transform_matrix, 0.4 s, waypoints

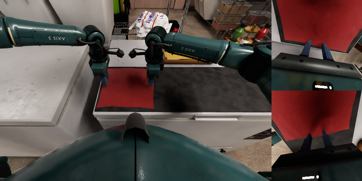R 486 -70 877, 0 0 -100, 100 -2 0, 36. L 491 143 877, -1 0 -100, -100 2 1, 36. Base. Head 0 52. Camera 104 0 1288, 61 0 -79, 0 -100 0
right matrix: 0.025 1.000 0.000 0.486 1.000 -0.025 -0.002 -0.070 -0.002 0.000 -1.000 0.877; gripper: 0.036
left matrix: -0.020 -1.000 -0.009 0.491 -1.000 0.020 -0.003 0.143 0.003 0.009 -1.000 0.877; gripper: 0.036
base: 0.000 0.000 0.000
head: -0.002 0.909

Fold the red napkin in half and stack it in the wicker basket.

right matrix: 0.033 0.999 0.000 0.486 0.999 -0.033 -0.002 -0.071 -0.002 0.000 -1.000 0.858
left matrix: -0.020 -1.000 0.000 0.491 -1.000 0.020 0.005 0.143 -0.005 0.000 -1.000 0.858
head: -0.001 0.909
